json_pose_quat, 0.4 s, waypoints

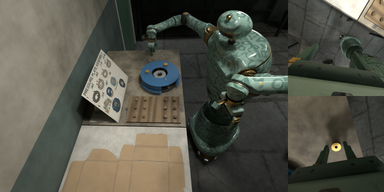R 476 -496 7, 0 0 -100, -42 -91 0, 46. L 284 378 221, 0 0 -100, 0 -100 0, 110. Base. Camera 661 785 925, -3 -66 -75, -99 14 -8
{"right": {"position": [0.476, -0.496, 0.007], "rotation": [0.001, 0.977, -0.213, -0.001], "gripper": 0.046}, "left": {"position": [0.284, 0.378, 0.221], "rotation": [0.000, -1.000, 0.000, 0.000], "gripper": 0.110}, "base": [0.000, 0.000, 0.000]}

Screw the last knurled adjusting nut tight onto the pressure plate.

{"right": {"position": [0.476, -0.496, 0.004], "rotation": [0.001, 0.977, -0.213, -0.002], "gripper": 0.018}, "left": {"position": [0.284, 0.378, 0.220]}}
